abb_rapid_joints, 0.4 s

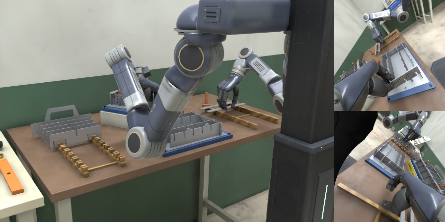R joints 43 41 -30 79 62 -115 -82, 457 -273 76, 0 0 -100, 1 100 0, 32, tips 15 23 125, 23 70 125, 6 70 125, -10 40 67, -22 39 60. L joints 29 34 -26 103 62 -113 -51, 423 139 135, 0 -5 -100, -17 98 -5, 0, tips 15 -40 124, 25 -51 126, 5 -52 124, -10 -41 60, -19 -35 61. Torso joints 611. Base. Camera -590 766 505, 79 -54 -30, -56 -83 0
T_ROB_R: MoveAbsJ [43.5,41.2,-30.3,78.9,62.2,-115.4,-82.4], vmax, fine, tool0;
T_ROB_R: g_MoveTo 32.1;
T_ROB_R: Set_thumb [15.2,23.3,124.6];
T_ROB_R: Set_index [23.4,70.4,125.1];
T_ROB_R: Set_middle [6.4,70.2,124.8];
T_ROB_R: Set_ring [-9.8,40.0,66.5];
T_ROB_R: Set_little [-21.6,39.2,59.9];
T_ROB_L: MoveAbsJ [29.3,33.6,-25.9,102.7,61.5,-112.9,-50.8], vmax, fine, tool0;
T_ROB_L: g_MoveTo 0.0;
T_ROB_L: Set_thumb [15.1,-40.4,123.8];
T_ROB_L: Set_index [24.8,-51.4,125.9];
T_ROB_L: Set_middle [5.4,-52.1,124.3];
T_ROB_L: Set_ring [-9.9,-40.6,60.4];
T_ROB_L: Set_little [-18.8,-34.7,60.8];
Set_torso [611.0];
Set_base [0.0,0.0,0.0];

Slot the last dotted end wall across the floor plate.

T_ROB_R: g_MoveTo 32.3;
T_ROB_R: Set_thumb [15.3,23.0,123.8];
T_ROB_R: Set_index [23.4,70.6,125.1];
T_ROB_R: Set_middle [6.4,70.4,124.8];
T_ROB_R: Set_ring [-10.6,40.0,66.0];
T_ROB_R: Set_little [-21.4,39.2,60.0];
T_ROB_L: MoveAbsJ [32.9,36.4,-39.1,100.1,69.1,-107.2,-53.1], vmax, fine, tool0;
T_ROB_L: g_MoveTo 0.2;
T_ROB_L: Set_thumb [21.0,-77.7,101.1];
T_ROB_L: Set_index [17.6,-28.8,115.0];
T_ROB_L: Set_middle [4.5,-35.4,113.9];
T_ROB_L: Set_ring [-10.1,-40.6,59.7];
T_ROB_L: Set_little [-17.7,-34.9,61.3];
Set_base [-0.2,0.0,0.0];
